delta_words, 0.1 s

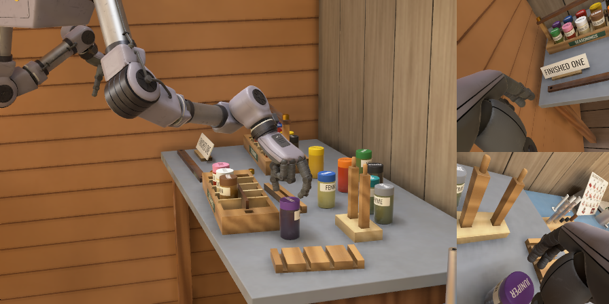R 133 466 1505, 0 100 0, 76 0 -65, 62, tips 15 8 124, 24 86 126, 5 85 125, -11 40 66, -27 38 59. L -402 321 2189, 0 100 0, -72 0 -69, 96, tips 15 12 123, 26 -105 124, 5 -106 125, -16 -106 122, -40 -102 103. Base. Camera 588, -1 24 97, 100 3 0

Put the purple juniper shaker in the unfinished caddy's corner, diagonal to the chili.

R right 1 down 16 away 1 ccw 1 close 8t500505500i500496500m500495500r500501499l500500500 Lt500500500
